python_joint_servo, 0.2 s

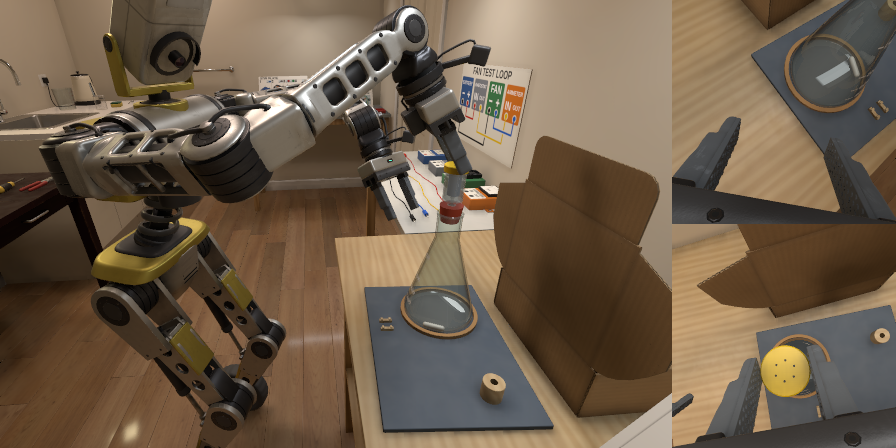R joints 96 15 -64 65 -114 92 31, 623 -78 320, 49 12 -86, 24 -97 0, 39. L joints 100 36 -102 102 76 -53 -141, 536 64 166, 47 -33 -82, -56 -83 1, 70. Torso joints 377. Camera 555 -665 489, -20 87 -45, 98 22 -2
right.servo_j([1.668, 0.269, -1.109, 1.134, -1.994, 1.604, 0.533])
right.gripper.move(0.039)
left.servo_j([1.746, 0.627, -1.780, 1.776, 1.325, -0.927, -2.464])
left.gripper.move(0.070)
torso.move(0.377)

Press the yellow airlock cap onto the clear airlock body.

right.servo_j([1.668, 0.256, -1.116, 1.102, -1.982, 1.615, 0.519])
right.gripper.move(0.030)
left.servo_j([1.748, 0.626, -1.778, 1.772, 1.330, -0.928, -2.469])
torso.move(0.376)
